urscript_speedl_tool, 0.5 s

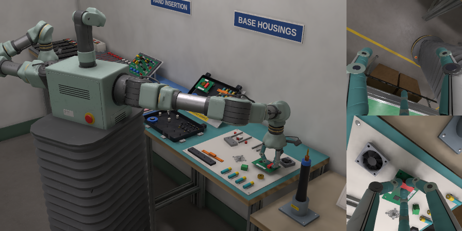R 392 897 1384, 0 100 0, -78 0 -62, 11, tips 0 -13 145, 11 6 146, -13 7 146. L -607 669 1814, 0 100 0, 100 0 9, 142, tips 0 82 147, 71 -41 147, -71 -41 147. Base. Camera 1711, -1 44 90, 100 2 0

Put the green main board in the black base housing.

speedl(in_tool([-0.178, 0.005, -0.062, 0.00, 0.00, 0.00]), a=5) # right
rq_move(254) # right
set_thumb([0.000, 0.000, 0.000]) # right
set_index([0.000, 0.000, 0.000]) # right
set_middle([0.000, 0.000, 0.000]) # right
speedl(in_tool([0.000, 0.000, 0.000, 0.00, 0.00, 0.00]), a=5) # left
rq_move(0) # left
set_thumb([0.000, 0.000, 0.000]) # left
set_index([0.000, 0.000, 0.000]) # left
set_middle([0.000, 0.000, 0.000]) # left
set_base([0.000, 0.000, 0.000])
